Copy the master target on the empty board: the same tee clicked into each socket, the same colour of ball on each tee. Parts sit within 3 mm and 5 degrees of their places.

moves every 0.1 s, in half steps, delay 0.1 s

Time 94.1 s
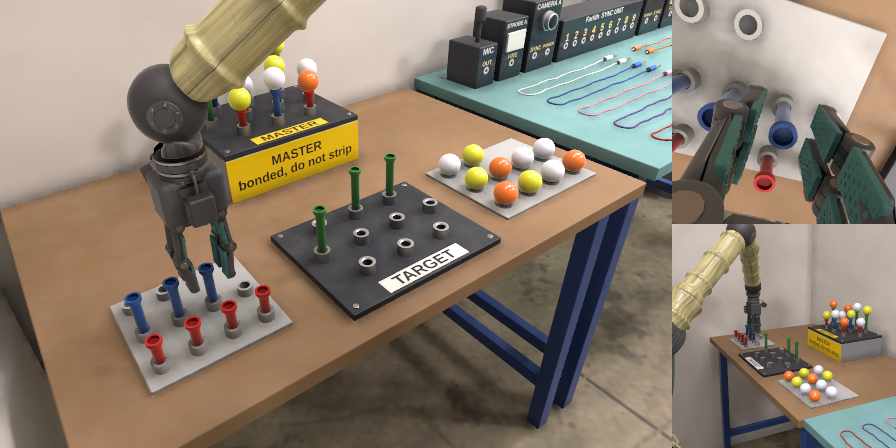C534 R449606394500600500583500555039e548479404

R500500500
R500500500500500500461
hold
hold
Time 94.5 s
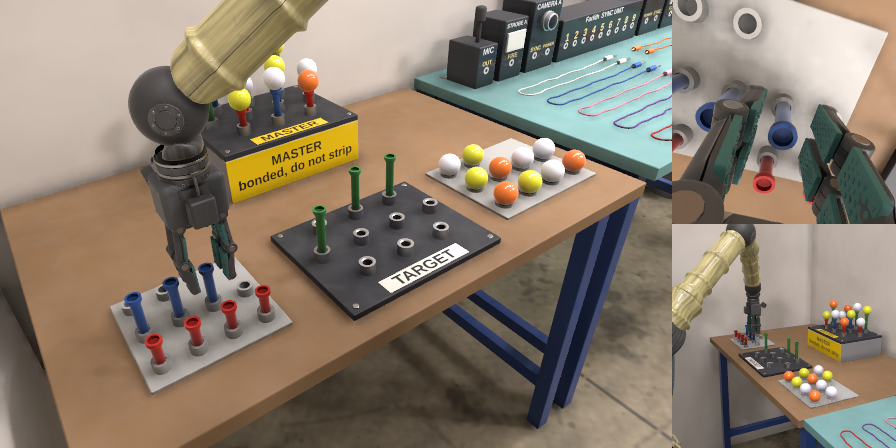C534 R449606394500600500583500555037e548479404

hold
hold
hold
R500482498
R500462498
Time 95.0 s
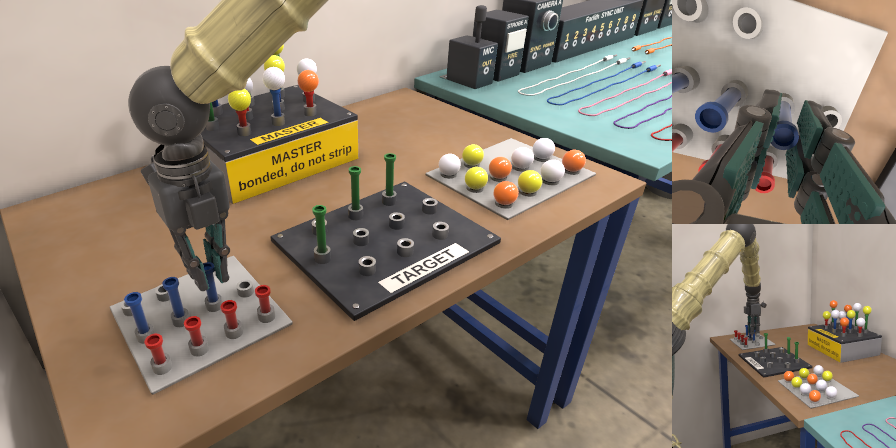C534 R449606394500600500583500555017e548479404

R502430500
R504408504
R520400514e549452511
R539408526
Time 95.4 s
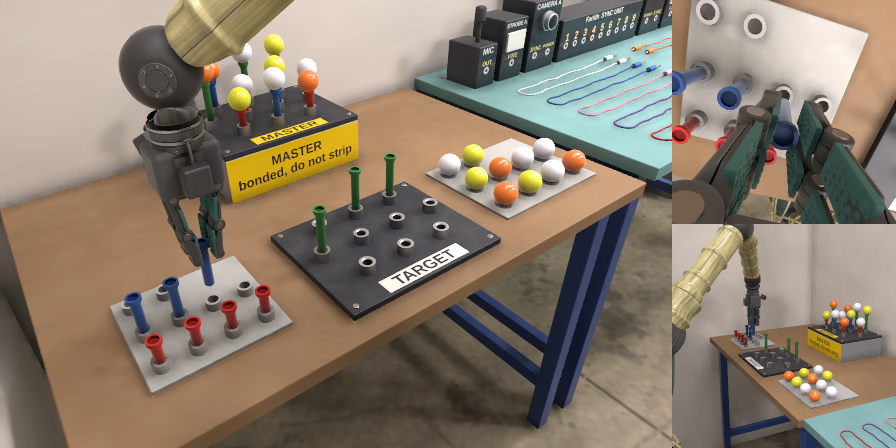C534 R450593394500600500583500555017e553472402

R563430541
R580456553
R589480559e575462544
R591494560e574470546
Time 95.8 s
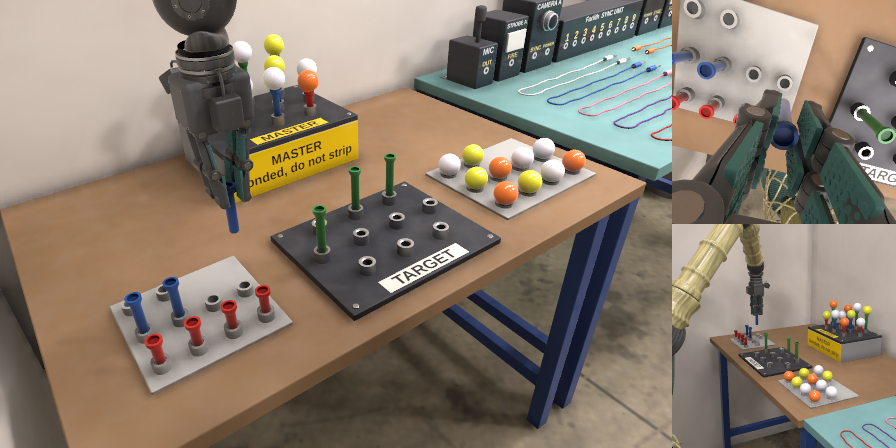C534 R462578402499600500583501555017e568461407

R593502562e573474544
R593500562e575476540
R593500560e575478538
R593502562e574480536
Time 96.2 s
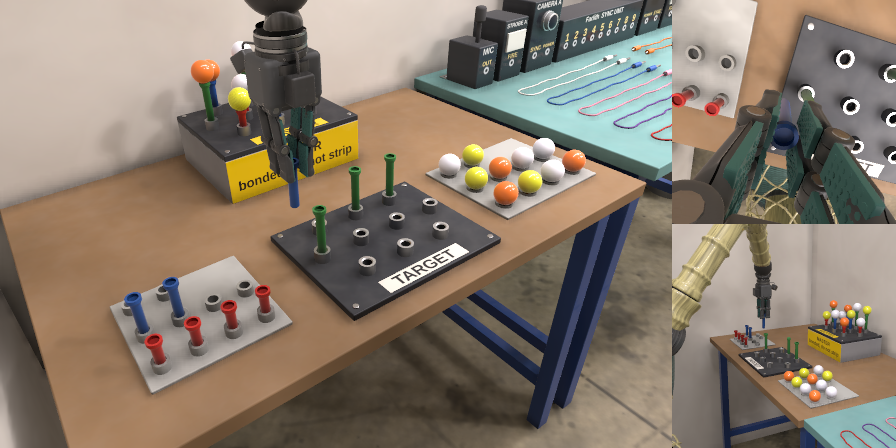C534 R482577414499600500583501555017e585455417

R591504562e576484534
R591506560e574488534
R591516558e570492534
R585530557e558498534
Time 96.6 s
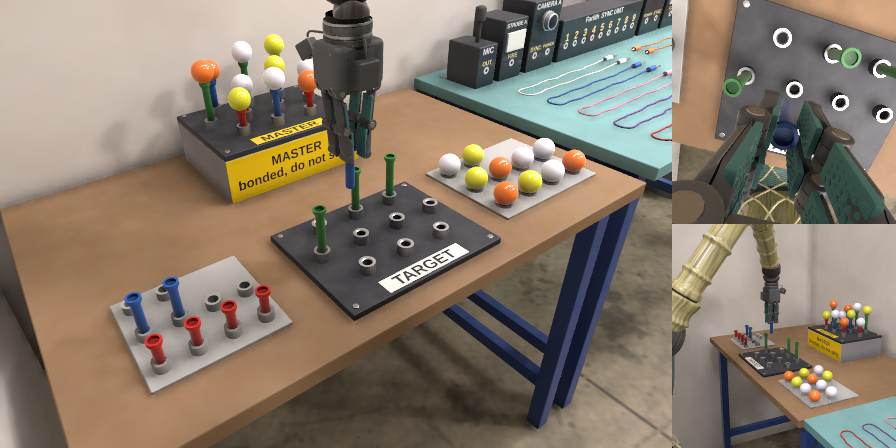C534 R502578427499600500583501555017e602451425

R567550545e533508529
R550562533e509514523
R528562519e488516515
R513552509e479514510
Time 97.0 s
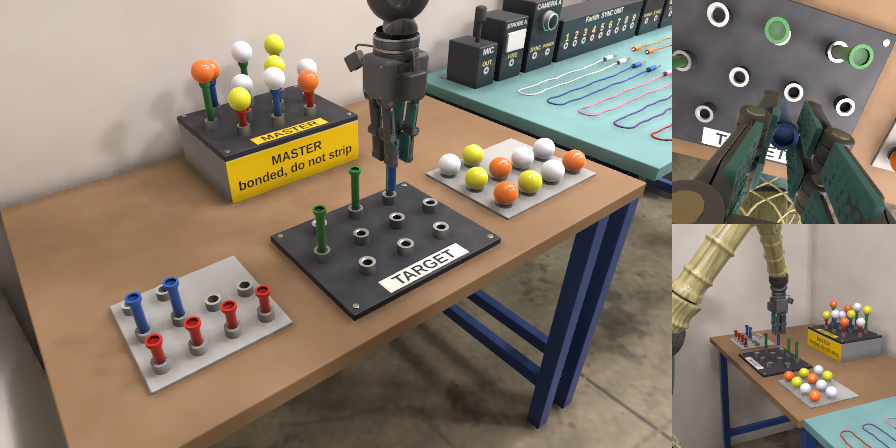C534 R518588437500600499583501555017e611452431

R504538502e480510504
R502522500
R500510500
hold
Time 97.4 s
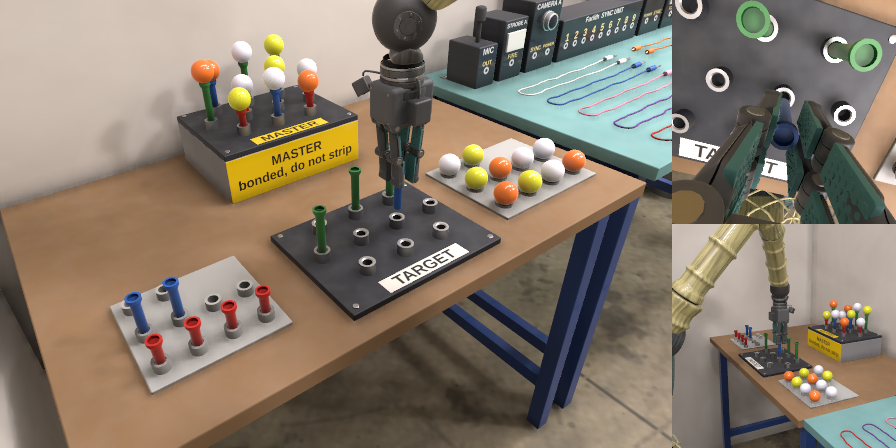C534 R520596438500600500583500555017e607455433

hold
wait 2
R498508498
R498518498
R498526500
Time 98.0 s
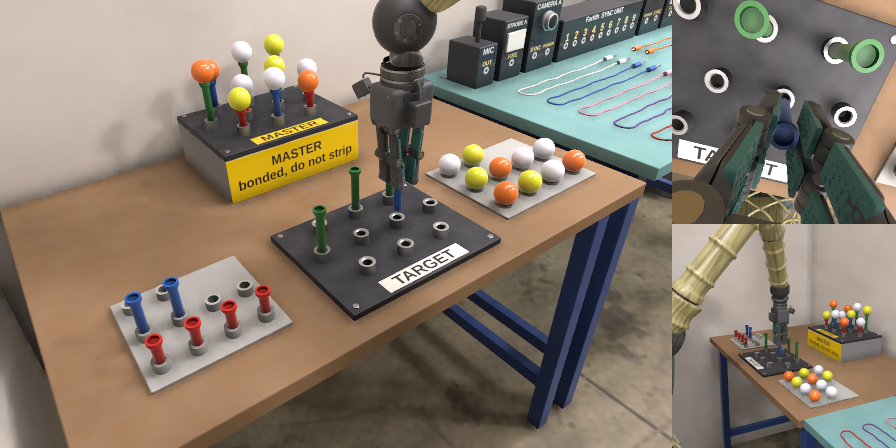C534 R520597438500600500583500555017e606455433

R500530500
R500532498
R500532498
R500524500
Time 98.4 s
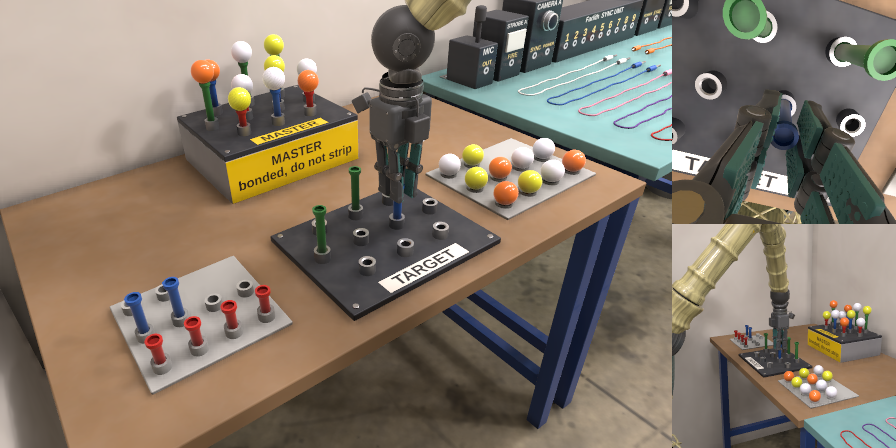C534 R520604438500600500583500555017e602457433

R500520500e491512509
R500518500
R500512500
R500504500
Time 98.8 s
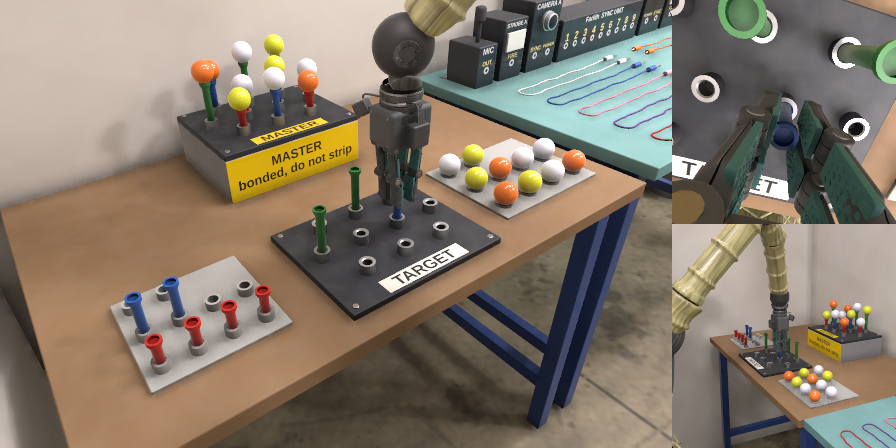C534 R520605438500600500583500555017e601458434

R500496500
R500494500
hold
hold
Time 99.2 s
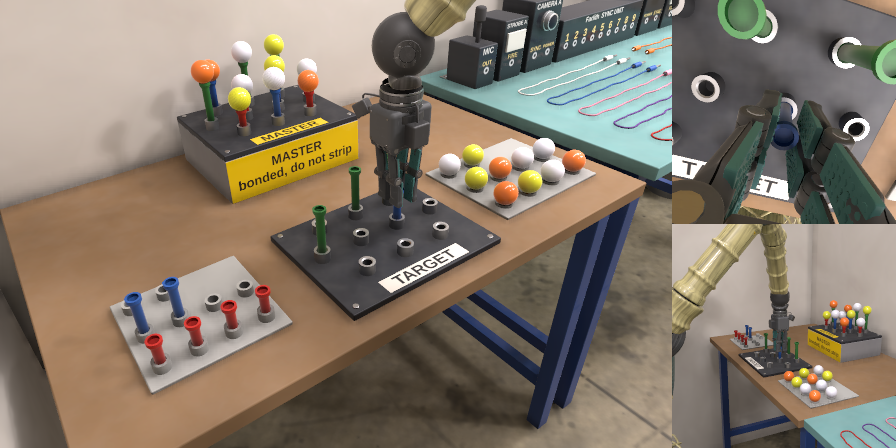C534 R520605438500600500583500555017e601458434

R500496500500500500511
R500500500500500500522
hold
R500502498
hold
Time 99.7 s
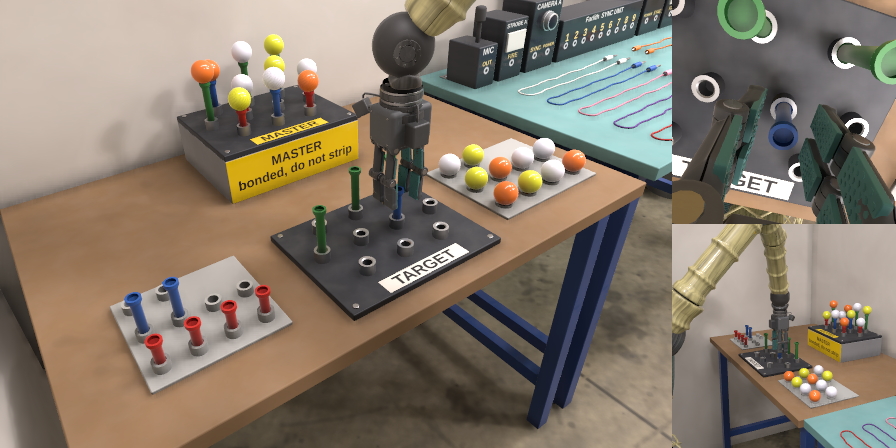C534 R520605438500600500583500555039e601458434

R500498498
R500484500
R500468500
R495450494
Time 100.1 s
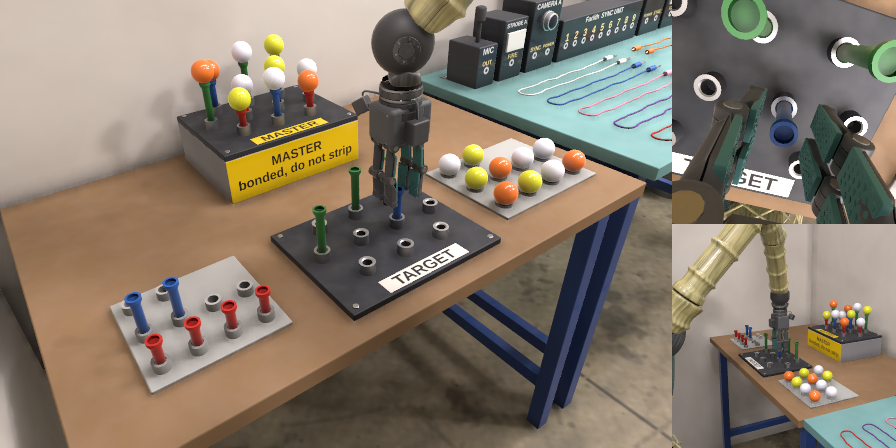C534 R519603438500600500583500555039e602458434

R485440488e521484490
R457450471e492490483
R433470455e459500474
R417488445e434508469
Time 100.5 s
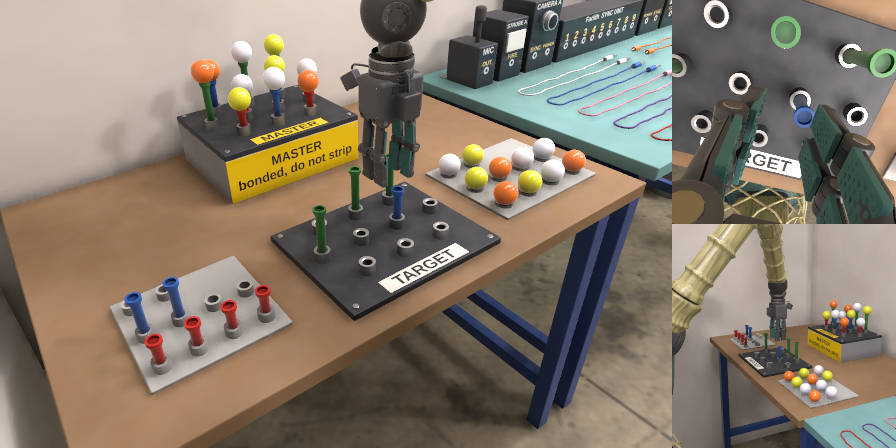C534 R513592434500600500583500555039e605454431

R413496441e426512468
R413502441e424518468
R413504441e426522468
R411506439e426524466
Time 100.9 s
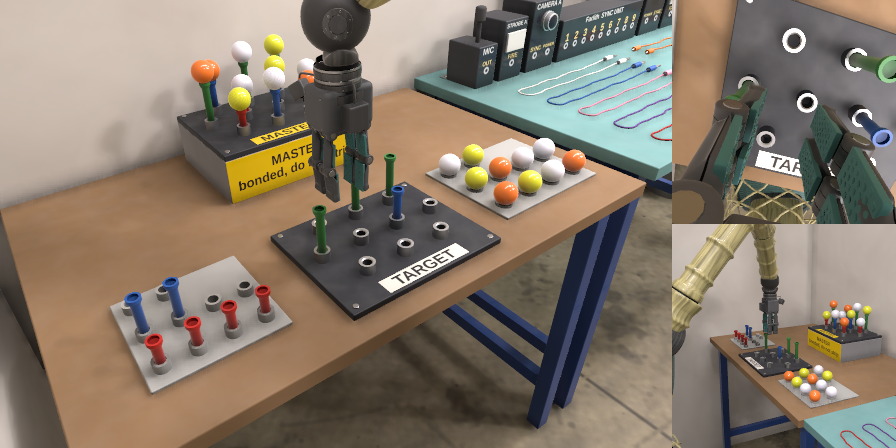C534 R494591422500600500583500555039e590456424

R411504437e426526464
R411504439e428528464
R411504441e432530463
R411504441e431534461
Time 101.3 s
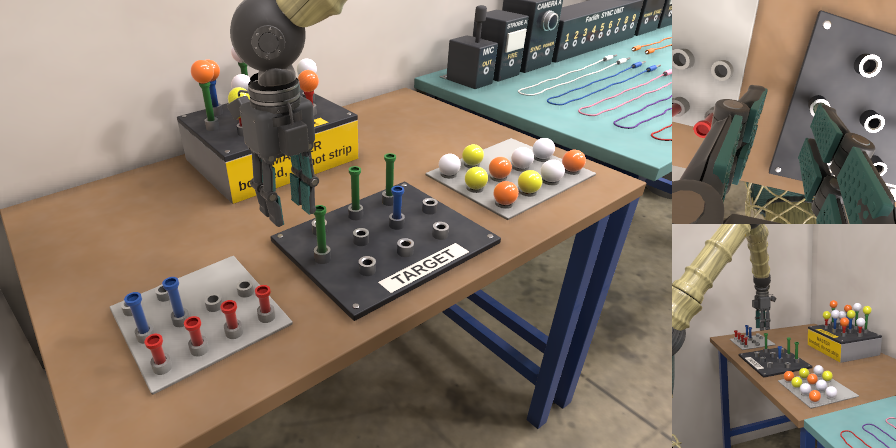C534 R475592409501600500583500555039e573462416

R413506441e433536461
R413506441e435538461
R415506443e437540459
R422508446e441542462
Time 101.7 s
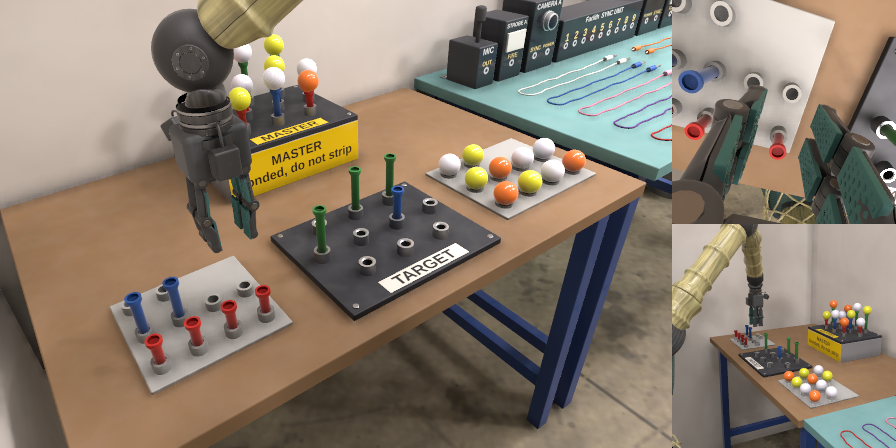C534 R455593397501600500583500555039e558470408

R430510453
R446512464
R459514472
R474514485
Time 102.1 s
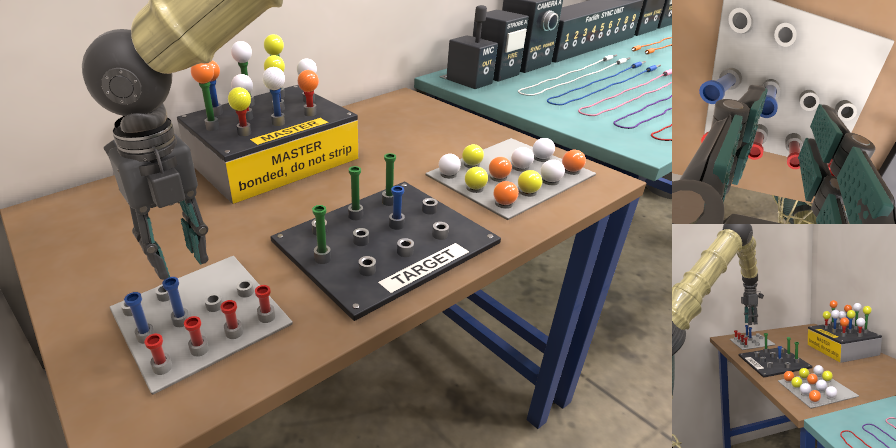C534 R441596388500600500583500555039e547478400

R487512493
R498508498
R500502500
hold
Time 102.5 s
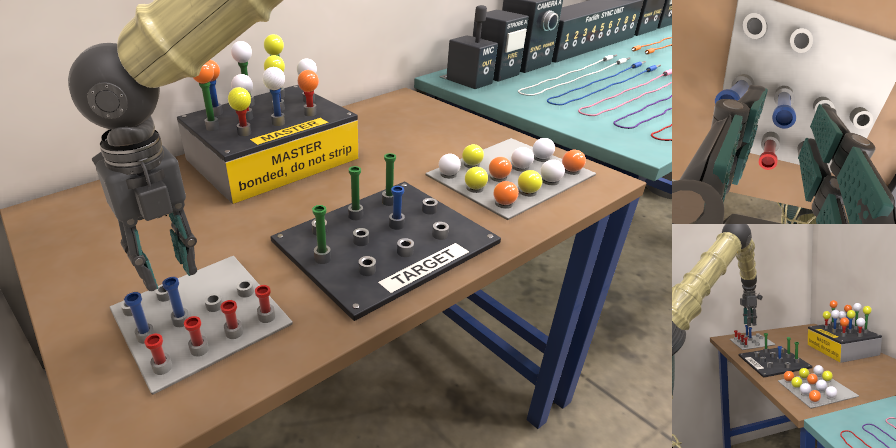C534 R439598386500600500583500555039e544481398

hold
R500512500
R502524500
R502534500
R500534500
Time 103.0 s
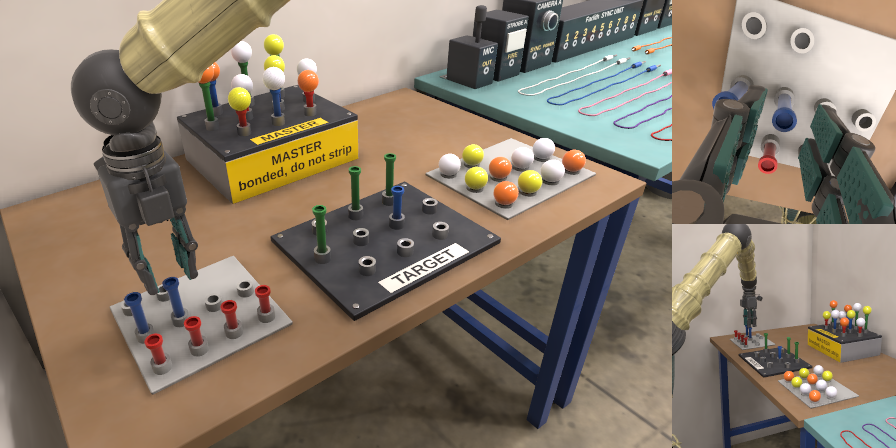C534 R439600386500600500583500555039e543482398

R500526500
R500516500
hold
R500502498
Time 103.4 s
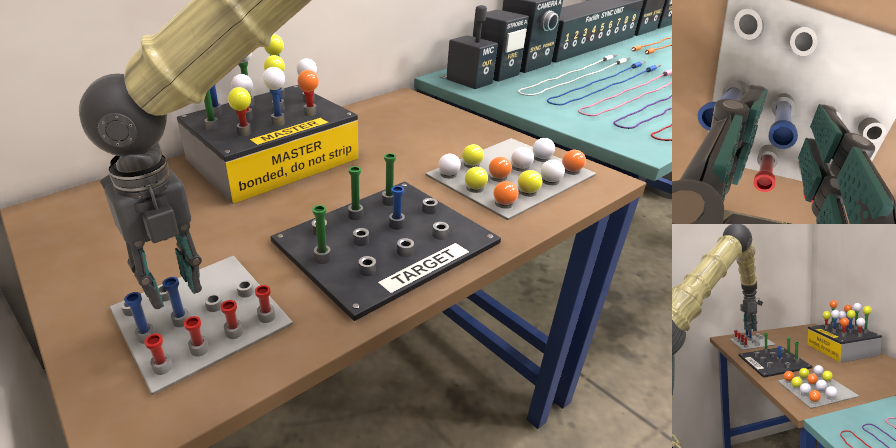C534 R439606387500600500583500555039e541485398

R500500498500500500461
hold
hold
hold
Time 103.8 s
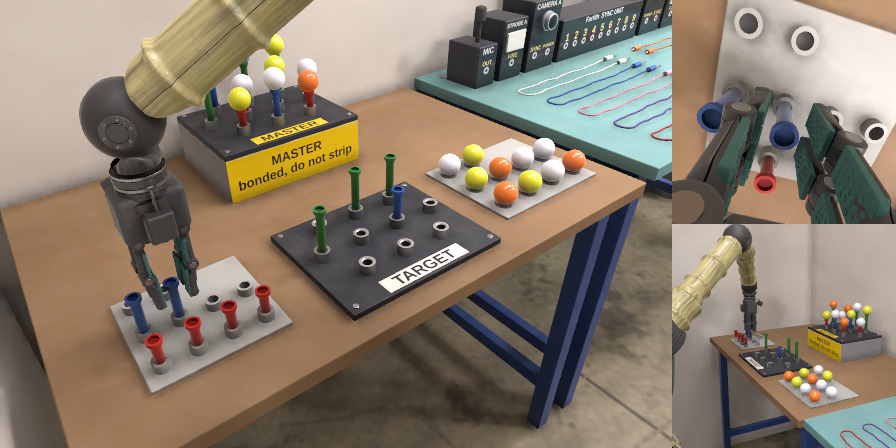C534 R439606386500600500583500555020e541485398

hold
hold
R502482500
R502464500e513486507
R506446503
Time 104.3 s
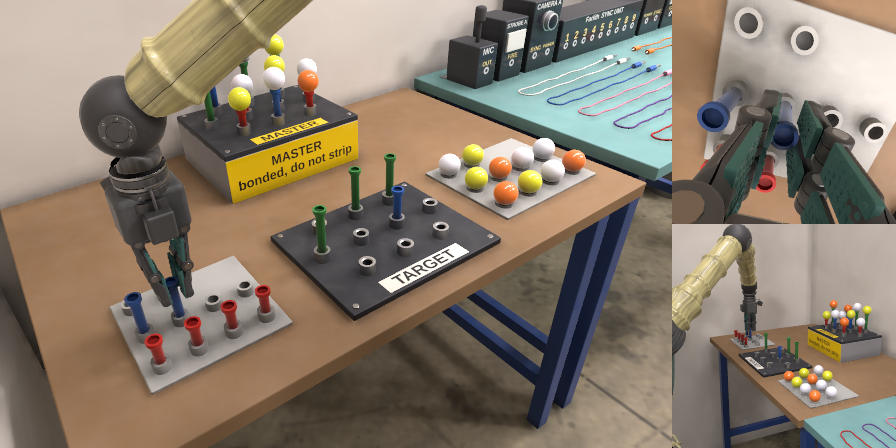C534 R439605386500600500583500555017e541484398

R519440508
R546448519
R578466532
R595484540e567444539
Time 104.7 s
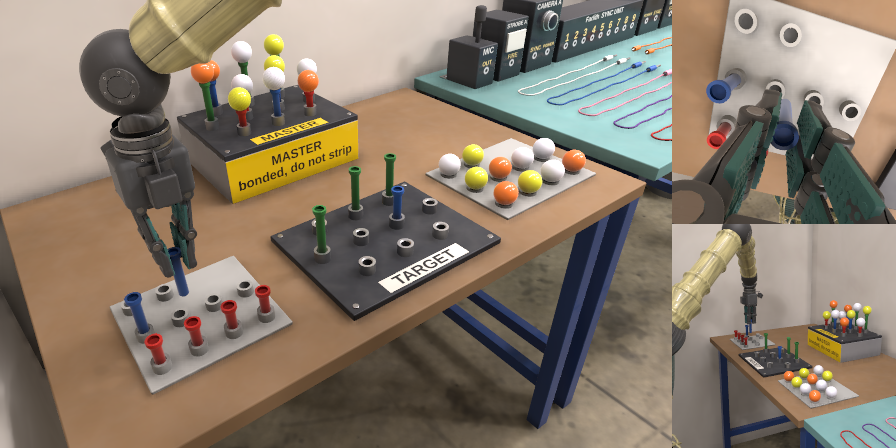C534 R444594388500600500583500555017e548476400

R601494543e569450543
R601500543e569454539
R601500541e568458535
R603500541e570462531
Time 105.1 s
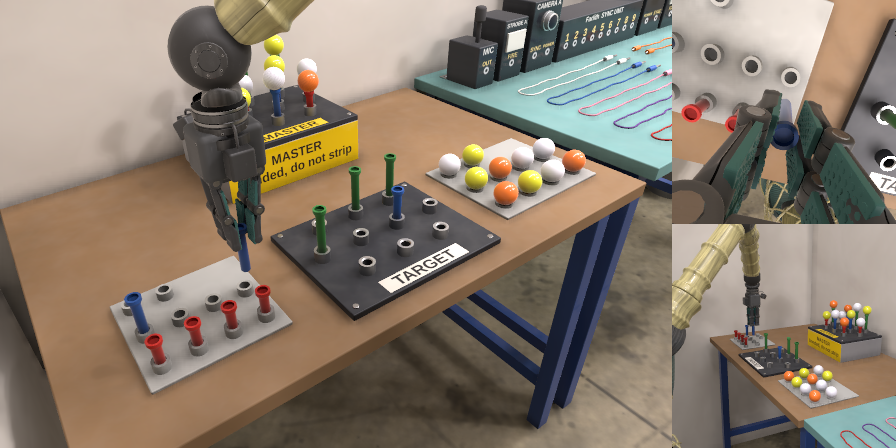C534 R465592397499600500583501555017e564465408

R603502543e570464531
R601502543e572466530
R601500543e572468528
R601502543e574472528
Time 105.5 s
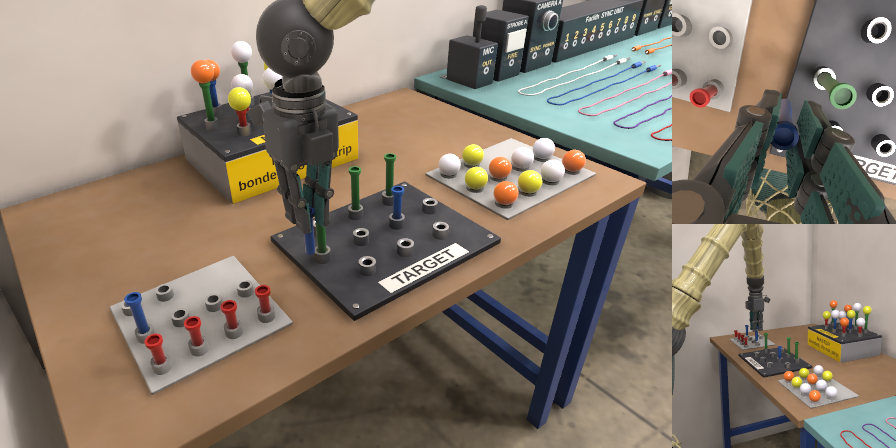C534 R487592406499600500583501555017e580456414

R601502543e573476526
R593504538e567480523
R582506533e556484518
R565510527e542490513
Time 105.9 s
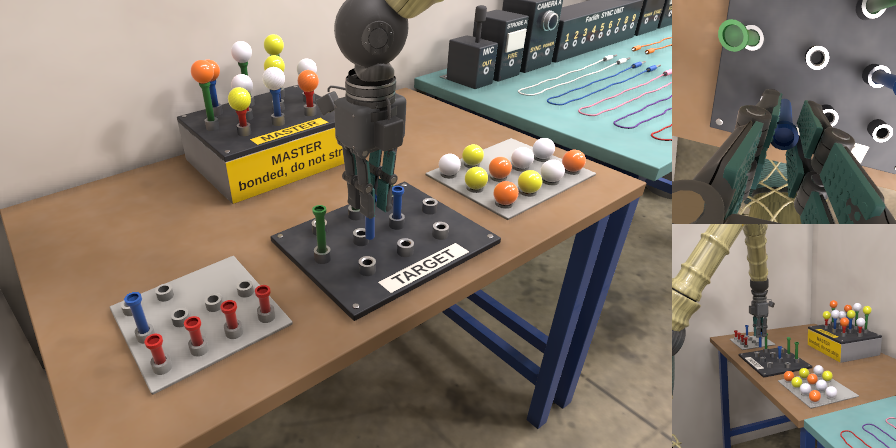C534 R509593414499600499583501555017e596451420

R551514521e529496511
R532514515
R515512506
R504508502
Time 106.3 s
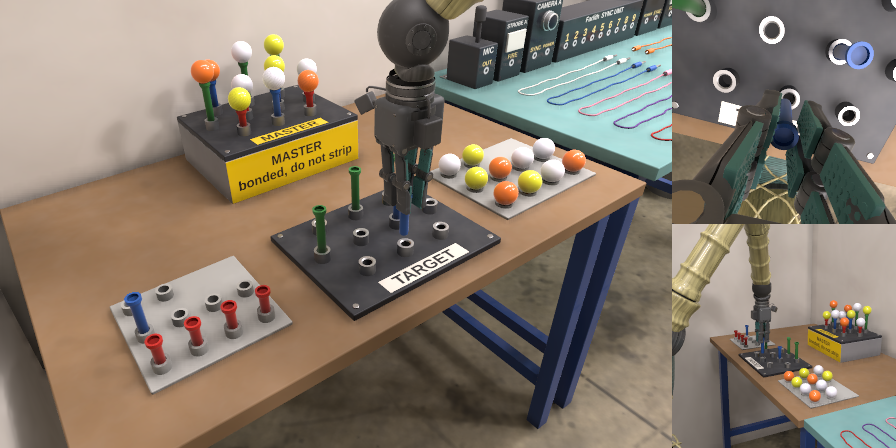C534 R520595419500600499583501555017e603449422

hold
hold
hold
R498508500
R498518502
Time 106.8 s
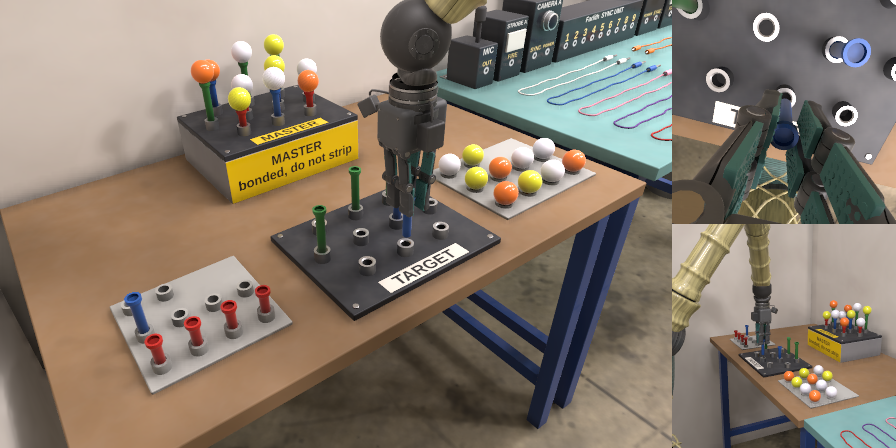C534 R521596419500600500583500555017e602450422

R498528502
R500532500
R500532498
R500530500
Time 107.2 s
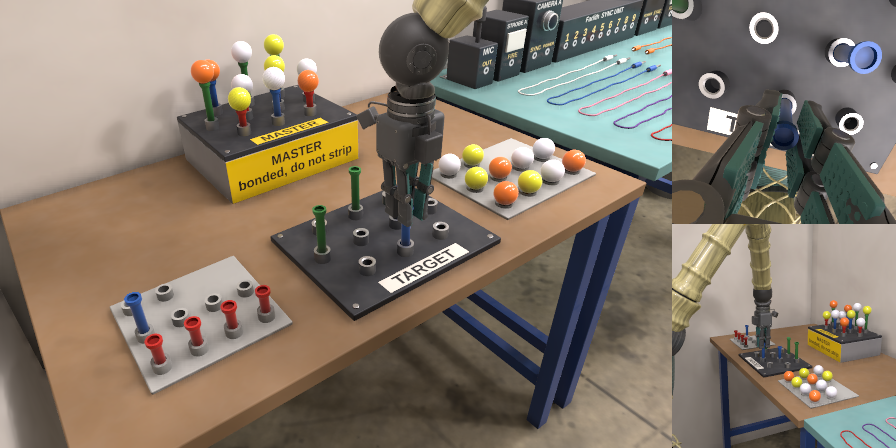C534 R521602419500600500583500555017e598451423

R500524500
R502520500
R500518500e490508505
R500512500e495506507
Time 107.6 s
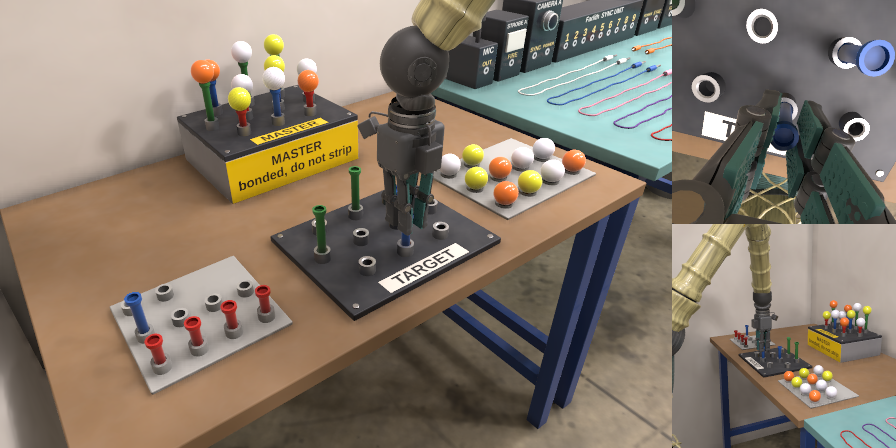C534 R521605419500600500583500555017e596452422

R500502500e500502502
R500494500e504498498
R500492500e504498498
Re504498500
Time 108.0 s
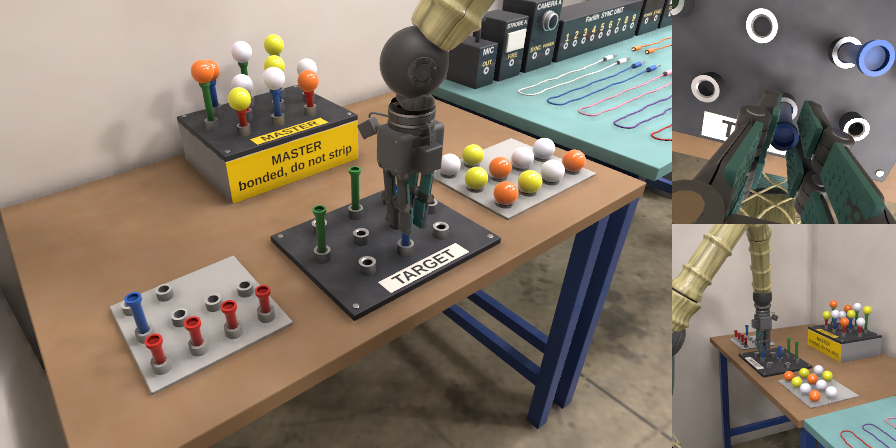C534 R521605419500600500583500555017e596453423

hold
hold
R500496500500500500511
R500500500500500500522
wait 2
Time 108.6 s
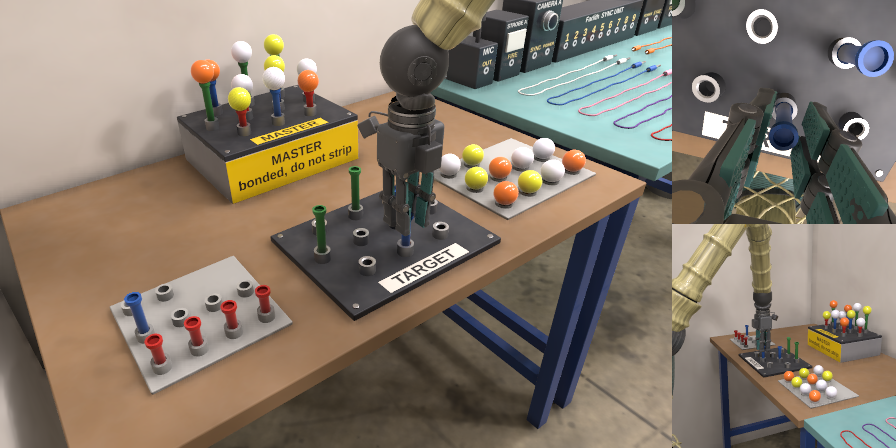C534 R521604419500600500583501555035e596452423

hold
R500498498
R500484498
R498464500
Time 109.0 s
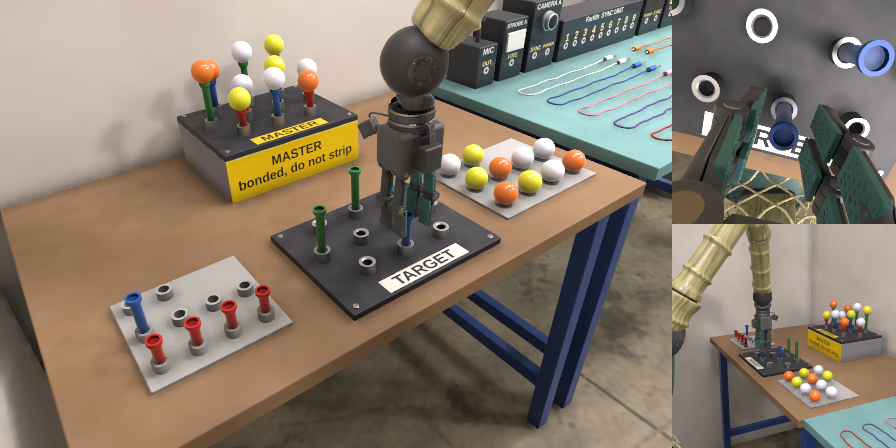C534 R521604419500600500583500555039e596453423

R494438497e540482496
R481424490e540480494
R451432477e506488485
R424456464e466502480
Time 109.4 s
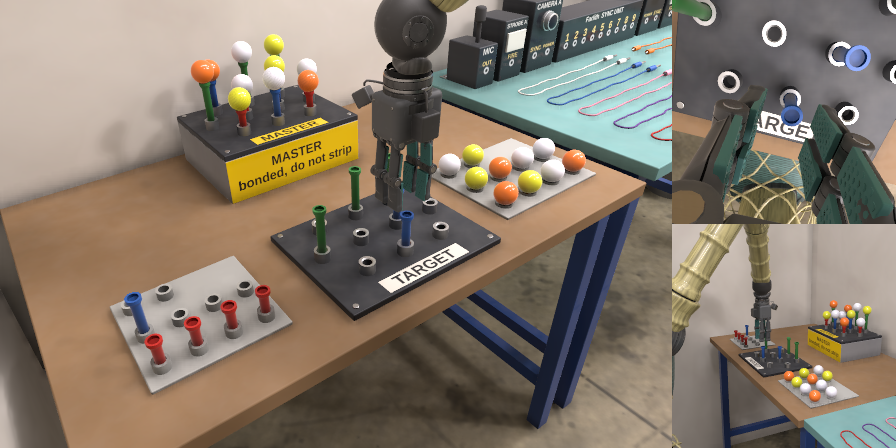C534 R518591418499600500583501555039e603449422

R405482456e435514475
R400498455e421522475
R400506455e417528475
R398510455e417532473
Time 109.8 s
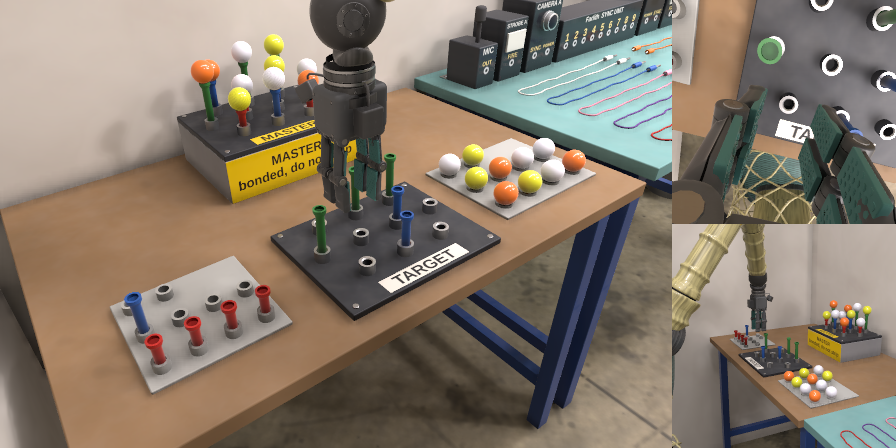C534 R498587409500600500583500555039e592451417

R396512453e416536471
R398510451e420538469
R398510453e422542468
R398510453e422544468
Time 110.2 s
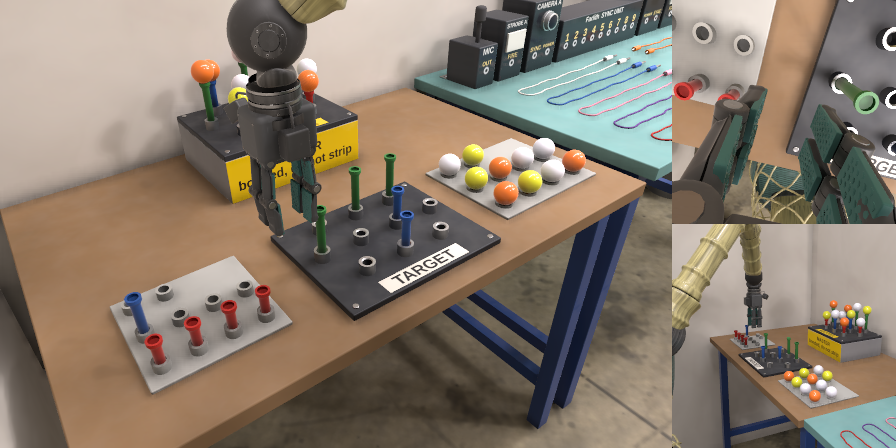C534 R476589400501600500583500555039e574458411

R398512455e424548466
R400512453e426550464
R400512453e428556464
R401512457e429558462
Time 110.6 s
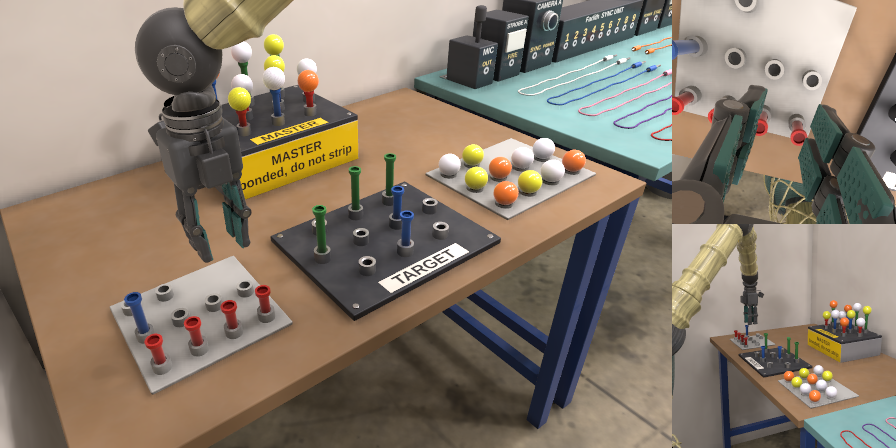C534 R454591390501600500583500555039e557469403

R407514460e434560463
R417514463e442556466
R434518469e453550471
R449518477e463542478
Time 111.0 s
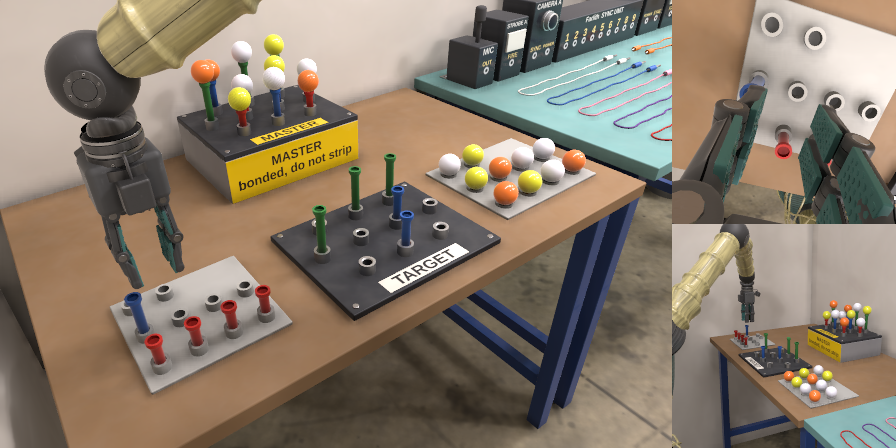C534 R434594382501600500583500555039e543481396

R468518487
R485514494
R496508498
hold
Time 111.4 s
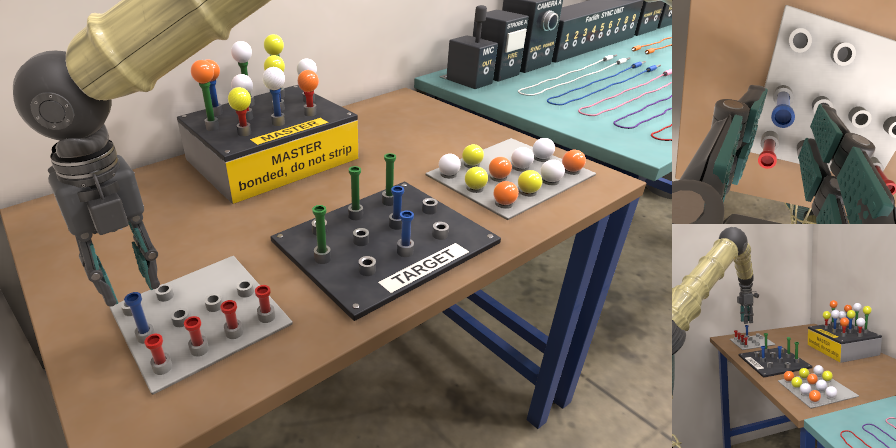C534 R428598379500600500583500555039e537488393

hold
hold
R500510500
R500522500
R500534498
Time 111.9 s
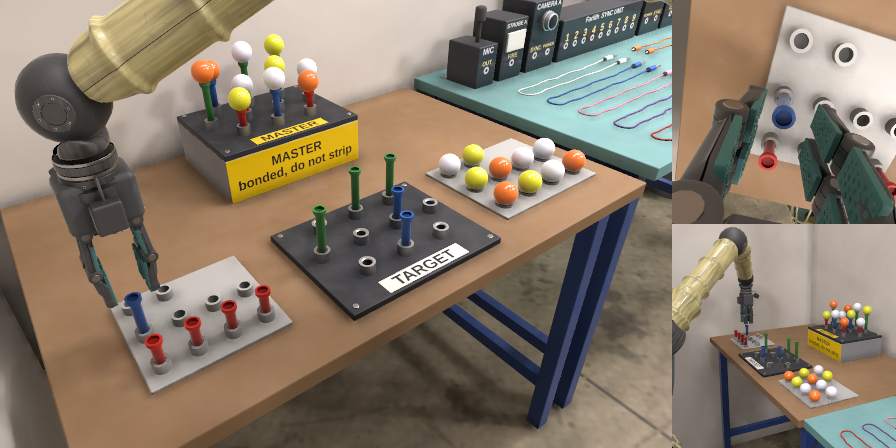C534 R428599379500600500583500555039e537489393

R500534500
R500526500
R500516500
hold
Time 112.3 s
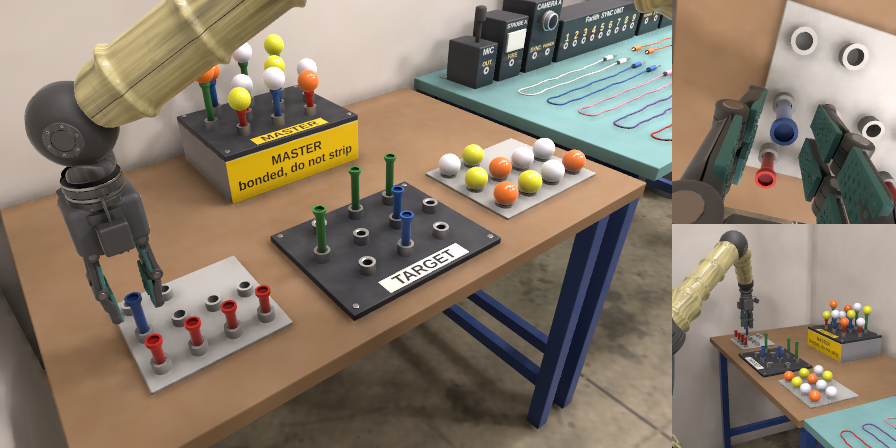C534 R428605379500600500583500555039e535492392

hold
R500498500500500500461
hold
R500500500
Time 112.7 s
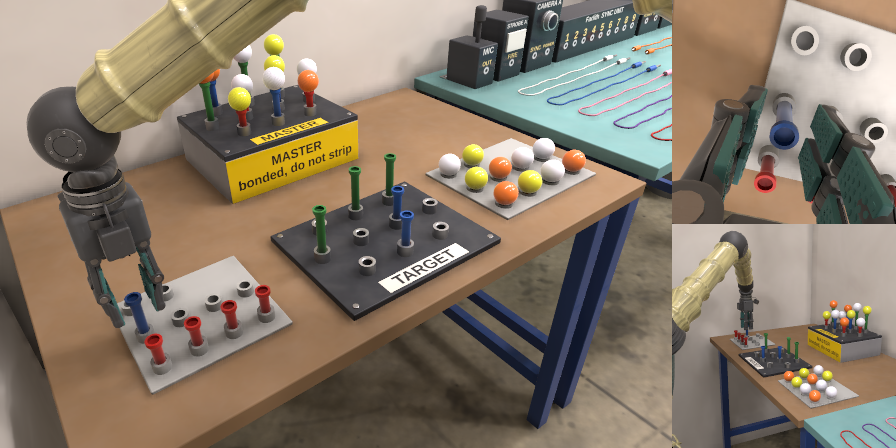C534 R428606379500600500583500555036e534492392

hold
hold
hold
R500486500
R502470500
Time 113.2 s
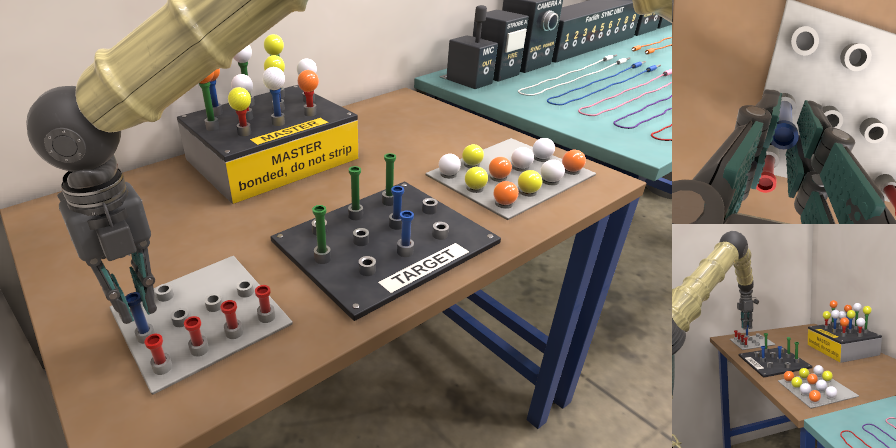C534 R428606379500600500583500555017e534492392

R504452504
R511446509e521472510
R529456529e531464527
R552474553e543458542
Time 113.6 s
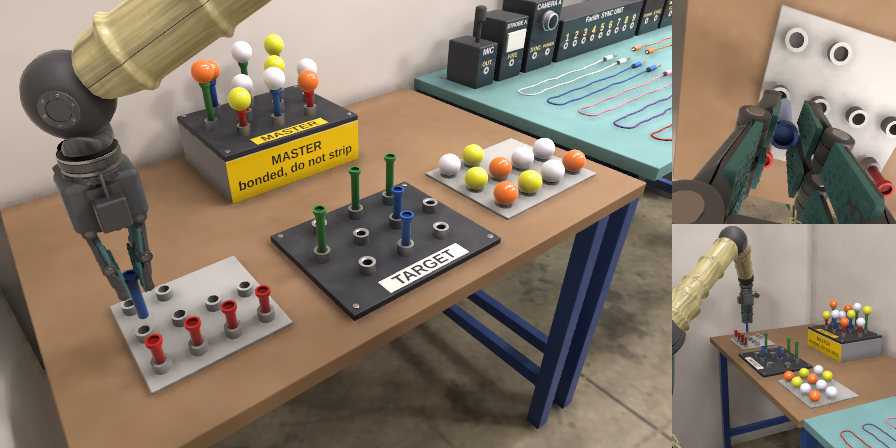C534 R430596381500600500583500555017e538487393

R566484567e550456551
R572492570e552458553
R572496572e554462552
R573496574e554466550
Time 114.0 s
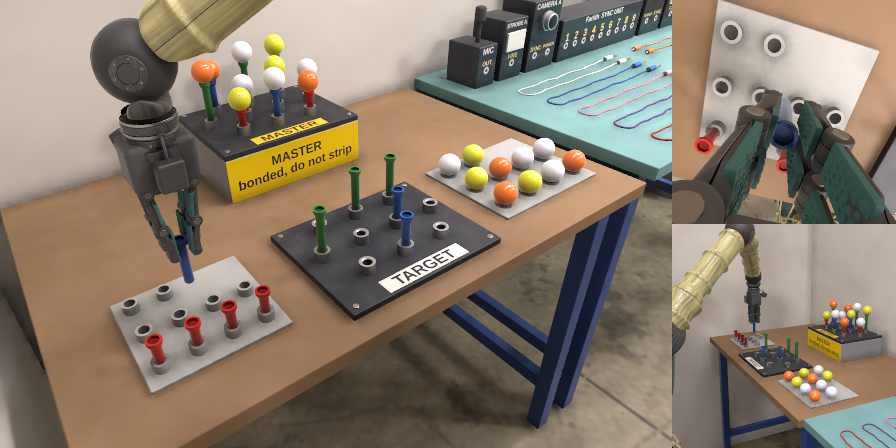C534 R445594395499600500583501555017e548478403

R575496574e556470550
R575496574e558470548
R575498574e557474546
R573498574e557476546
